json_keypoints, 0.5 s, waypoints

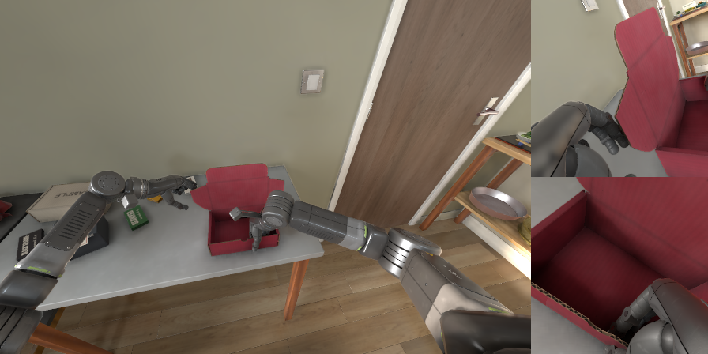R 449 -74 814, -28 21 -93, 96 2 -29, 0, tips 15 32 124, 22 44 124, 5 44 121, -10 43 56, -22 42 51. L 593 112 914, 0 -43 -90, -55 75 -36, 30, tips 15 -24 125, 23 -69 125, 6 -69 125, -10 -40 66, -21 -39 59. Base. Head -14 37. Camera 96 -21 1390, 75 -19 -63, -24 -97 1
{"right": {"points": [482.9, -99.1, 925.9, 439.3, -73.7, 816.6, 458.4, -73.3, 810.9], "thumb": [15.4, 31.7, 124.3], "index": [21.9, 44.1, 123.5], "middle": [5.1, 44.3, 121.0], "ring": [-9.8, 43.2, 56.0], "little": [-22.1, 42.0, 51.2]}, "left": {"points": [593.2, 163.9, 1022.3, 579.1, 130.8, 905.1, 606.6, 93.1, 923.1], "thumb": [14.9, -24.4, 124.7], "index": [23.2, -69.1, 125.0], "middle": [5.8, -69.5, 124.8], "ring": [-9.7, -40.3, 65.9], "little": [-21.0, -38.9, 59.4]}, "base": [0.0, 0.0, 0.000], "head": [-0.239, 0.644]}

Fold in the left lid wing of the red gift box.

{"right": {"points": [482.1, -99.1, 911.0, 434.9, -75.4, 802.8, 453.9, -75.0, 796.4], "thumb": [18.9, 64.8, 110.1], "index": [19.0, 34.0, 118.6], "middle": [5.0, 37.8, 117.6], "ring": [-9.9, 42.8, 55.8], "little": [-21.8, 41.9, 51.5]}, "left": {"points": [527.5, 155.8, 1019.3, 518.4, 124.8, 901.1, 546.8, 88.4, 918.8], "thumb": [15.1, -24.4, 124.8], "index": [24.3, -68.8, 125.3], "middle": [5.8, -69.1, 124.8], "ring": [-9.9, -40.1, 65.3], "little": [-20.8, -38.8, 59.5]}}
